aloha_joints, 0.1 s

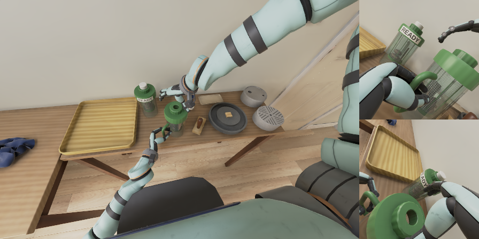R joints 134 49 -135 121 59 -15 81, 440 -69 191, 0 -2 -100, 67 74 -2, 81, tips 13 -25 94, 18 102 95, 3 104 96. L joints -3 13 -42 116 -31 -22 133, 384 -32 88, 38 -92 -9, -92 -38 0, 4, tips 12 -31 104, 18 -47 105, 3 -48 105. Torso joints 268. Base. Camera 117 -17 564, 55 -13 -82, -21 -98 2
[-0.053, 0.218, -0.728, 2.020, -0.548, -0.392, 2.316, 0.05, 0.012, -0.031, 0.104, 0.018, -0.047, 0.105, 0.003, -0.048, 0.105, 2.341, 0.853, -2.361, 2.119, 1.030, -0.266, 1.418, 1.00, 0.013, -0.025, 0.094, 0.018, 0.102, 0.095, 0.003, 0.104, 0.096, 0.268, 0.000, 0.000, 0.000]

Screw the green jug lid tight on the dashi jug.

[-0.050, 0.219, -0.729, 2.022, -0.544, -0.397, 2.317, 0.05, 0.012, -0.031, 0.104, 0.018, -0.047, 0.105, 0.003, -0.048, 0.105, 2.412, 0.730, -2.556, 1.968, 0.656, 0.304, 1.210, 1.00, 0.013, -0.013, 0.100, 0.018, 0.093, 0.100, 0.003, 0.099, 0.097, 0.267, 0.000, 0.000, 0.000]
